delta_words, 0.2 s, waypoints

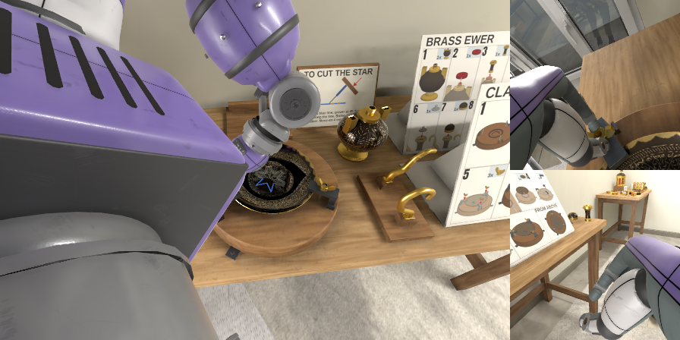R 419 378 -81, 0 79 61, 94 -21 26, 8, tips 15 30 124, 16 63 126, 6 43 74, -10 40 66. L -58 374 256, -5 100 2, 89 4 45, 3, tips 16 -35 124, 16 -60 125, 7 -45 63, -10 -43 56. Base. Head 56 50. Camera 483, 0 77 64, 100 0 0

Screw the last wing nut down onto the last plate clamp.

R right 0 open 1t500500500i500500500m500500500r500500499 L up 1 away 2 tipaway 0 close 3t500494498i501507498m500500500r500500501 B500500500
